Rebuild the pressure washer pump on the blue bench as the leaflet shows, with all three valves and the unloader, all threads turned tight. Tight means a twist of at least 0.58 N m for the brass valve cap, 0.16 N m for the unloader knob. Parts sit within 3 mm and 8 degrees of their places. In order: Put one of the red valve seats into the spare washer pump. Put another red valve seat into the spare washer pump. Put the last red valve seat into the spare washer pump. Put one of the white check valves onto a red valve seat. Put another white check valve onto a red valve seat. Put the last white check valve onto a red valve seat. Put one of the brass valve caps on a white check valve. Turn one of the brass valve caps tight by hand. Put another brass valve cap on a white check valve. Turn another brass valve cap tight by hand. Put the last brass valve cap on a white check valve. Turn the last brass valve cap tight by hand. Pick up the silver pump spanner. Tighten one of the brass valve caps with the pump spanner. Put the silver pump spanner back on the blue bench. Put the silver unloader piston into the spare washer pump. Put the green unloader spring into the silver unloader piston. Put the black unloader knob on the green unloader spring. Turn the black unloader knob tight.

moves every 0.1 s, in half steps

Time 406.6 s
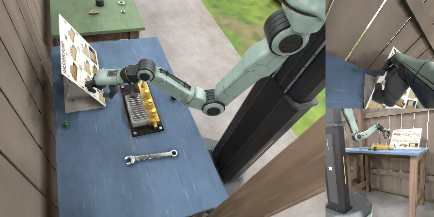C553 R451700416464593505407464504015t522532628i523580630m508552590r487548580e578695411

R475510466514466492500
R468514467516468491500
R465516469517468493500
R460518469518468492500
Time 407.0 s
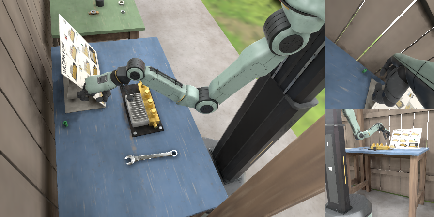C553 R444704409468594510407471476015t522532628i523580630m508552590r487548580e570691411

R456522469518470492500
R451524470519470494500
R450526471520470496500
R450528471521470497500
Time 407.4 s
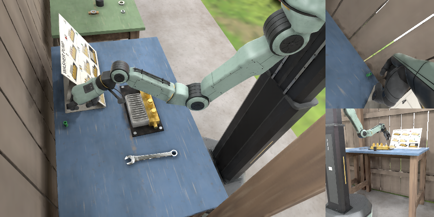C553 R433709403470594518415482451015t522532628i523580630m508552590r487548580e558685410

R450530471522470499500
R450530471521470500500
R449530473520472503500
R453532476518476504500
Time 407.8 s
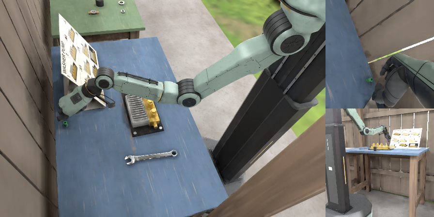C553 R422716397465590526428491432015t522532628i523580630m508552590r487548580e547678408

R460532481515480503500
R471530493511488503500
R483526502504494503500
R493516504
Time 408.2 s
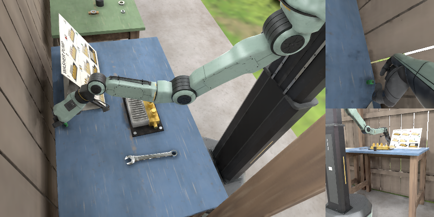C553 R416722395462588528434496425015t522532628i523580630m508552590r487548580e541673407

R497504504
hold
hold
R499506498
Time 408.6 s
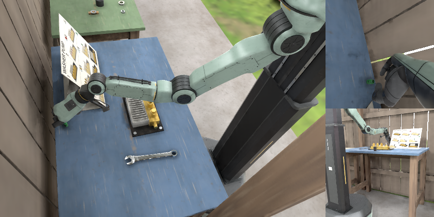C553 R416722396462588528434495425015t522532628i523580630m508552590r487548580e541673407

R498512496
R495520496
R494526497
R491532500
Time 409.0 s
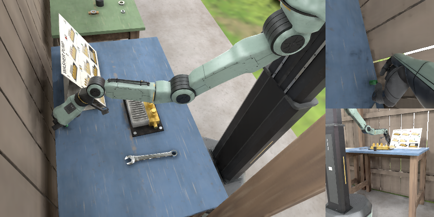C553 R415727395462588528434495425015t522532628i523580630m508552590r487548580e540672407

R489534504
R488530507
R489524508t500501500i500498500
R494518506t500505500i500495500
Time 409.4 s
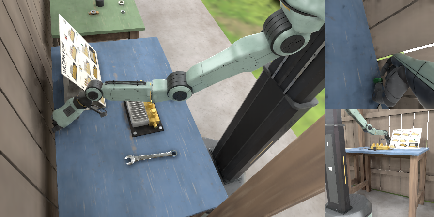C553 R412734397462588528434495425014t522533628i523579630m508552590r487548580e536668408

R496510505
R498506501500498500500i500495500
Rt500502500i501495500
Ri501495500
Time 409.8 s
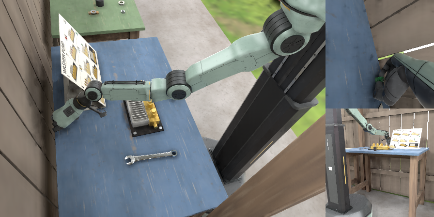C553 R412735397462588528434495425006t522538629i524572631m508552590r487548580e535667408

Rt500502500i501495500
Rt500503500i500496500
Rt500499499i500499499
R500498500t500502498i500498498m500500498r500500498
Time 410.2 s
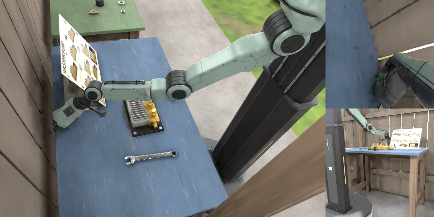C553 R412735397462588528434495425004t522538629i524570631m508552590r487548580e535667408

R501492502t501504497i501496497m500499496r500500496
R501484502t501505498
R500474500t501505499i501495498m500500496r500500496
R500466500m500500496r500500497
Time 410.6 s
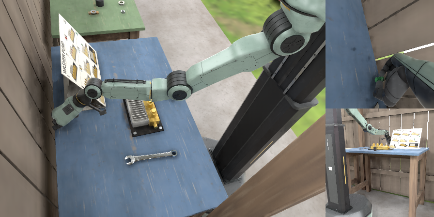C553 R412730397461588528434495425003t523539628i525569630m508552584r487548575e535668408

R500468500m500500496r500500497
R500474500t500505498i501494498m500500496r500501497
R500484500t500506498m500500496r500501497
hold
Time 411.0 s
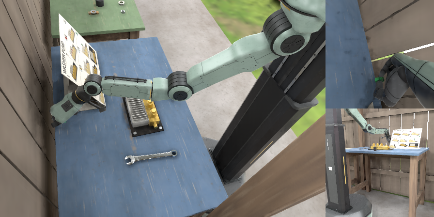C553 R412726397462588528434495425002t522539628i525569630m508552580r487549571e536668408

Rm500501497r500501497
hold
hold
Rt502506498m500501498r500502499
R500496500
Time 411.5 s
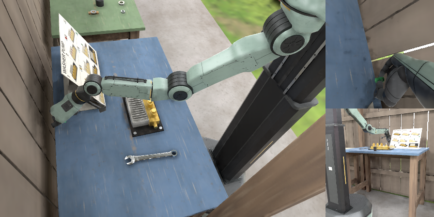C553 R412726397462588528434495425003t521539628i525568630m508553577r486550568e536668408

R500484500e500486500
R500470500e500468500
R500456500e500458500
R502448499e500458500
